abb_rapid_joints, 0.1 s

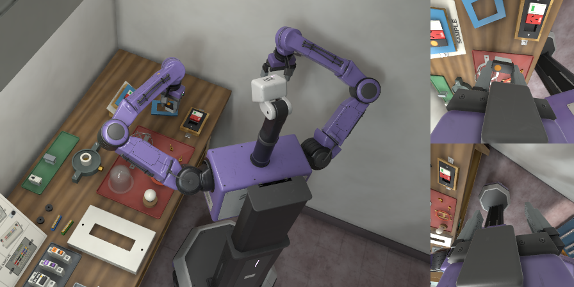R joints 151 46 69 104 3 -132 104, 383 -183 326, 0 0 -100, 0 -100 0, 94. L joints 129 55 71 112 -27 -116 49, 443 214 183, 0 1 -100, -69 -73 -1, 43. Torso joints 648. Base. Camera -673 545 1632, 51 -26 -82, -29 -95 12
T_ROB_R: MoveAbsJ [150.7,46.1,68.9,104.2,3.3,-131.8,104.2], vmax, fine, tool0;
T_ROB_R: g_MoveTo 94.0;
T_ROB_L: MoveAbsJ [128.6,54.5,70.7,111.7,-27.2,-115.9,49.5], vmax, fine, tool0;
T_ROB_L: g_MoveTo 42.7;
Set_torso [648.1];
Set_base [0.0,0.0,0.0];

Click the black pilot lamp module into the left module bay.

T_ROB_R: MoveAbsJ [150.7,46.1,68.9,104.1,3.4,-131.8,104.2], vmax, fine, tool0;
T_ROB_L: MoveAbsJ [125.5,42.0,71.3,109.4,-30.3,-105.9,56.2], vmax, fine, tool0;
T_ROB_L: g_MoveTo 33.1;
